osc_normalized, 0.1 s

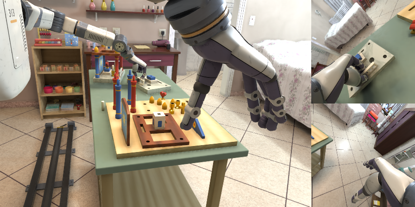R 484 -419 287, 0 0 -100, 100 0 0, 96, tips 15 -12 123, 21 106 124, 4 106 125, -13 107 122, -28 104 102. L 560 559 51, -1 8 -100, -99 -16 0, 1, tips 16 -38 124, 24 -55 125, 7 -53 125, -10 -41 62, -21 -40 56. Base. Camera 294 -704 439, 26 89 -38, 96 -26 5

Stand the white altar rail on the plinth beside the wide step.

[0.000, 0.000, 0.000, 0.000, 0.000, 0.000, -1.00, 0.000, 0.000, 0.000, 0.000, 0.000, 0.000, 0.000, 0.000, 0.000, 0.000, 0.000, 0.000, 0.000, 0.000, 0.000, 0.000, 0.000, 0.000, 0.000, 0.000, 0.000, 1.00, 0.000, 0.000, 0.000, 0.000, 0.000, 0.000, 0.000, 0.000, 0.000, 0.000, 0.000, 0.000, 0.000, 0.000, 0.000, 0.000, 0.000, 0.000]
